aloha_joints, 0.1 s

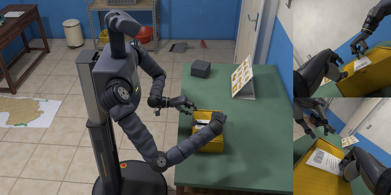R joints 40 30 -47 90 91 -52 -51, 531 -10 911, 8 42 -91, 17 89 42, 0, tips 21 44 80, 17 48 125, 6 44 74, -10 40 66, -22 39 60. L joints 25 31 -87 129 119 92 -97, 411 52 943, 76 -2 -64, -64 -2 -76, 16, tips 15 -25 125, 15 -68 126, 7 -43 74, -10 -40 66, -22 -39 60. Torso joints 726. Base. Camera 382 -1200 1987, -14 79 -60, 99 13 -6
[0.434, 0.541, -1.521, 2.258, 2.085, 1.602, -1.698, 0.17, 0.015, -0.025, 0.125, 0.015, -0.068, 0.126, 0.007, -0.043, 0.074, -0.010, -0.040, 0.066, -0.022, -0.039, 0.060, 0.690, 0.518, -0.824, 1.579, 1.592, -0.915, -0.886, 0.00, 0.021, 0.044, 0.080, 0.017, 0.048, 0.125, 0.006, 0.044, 0.074, -0.010, 0.040, 0.066, -0.022, 0.039, 0.060, 0.726, 0.000, 0.000, 0.000]

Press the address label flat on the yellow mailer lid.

[0.484, 0.715, -1.505, 2.306, 2.124, 1.519, -1.611, 0.18, 0.015, -0.024, 0.125, 0.015, -0.069, 0.126, 0.007, -0.043, 0.074, -0.010, -0.040, 0.066, -0.021, -0.039, 0.060, 0.660, 0.565, -0.830, 1.689, 1.556, -0.895, -0.812, 0.00, 0.021, 0.044, 0.080, 0.017, 0.047, 0.124, 0.006, 0.043, 0.074, -0.010, 0.041, 0.066, -0.022, 0.039, 0.060, 0.725, 0.000, 0.000, 0.000]
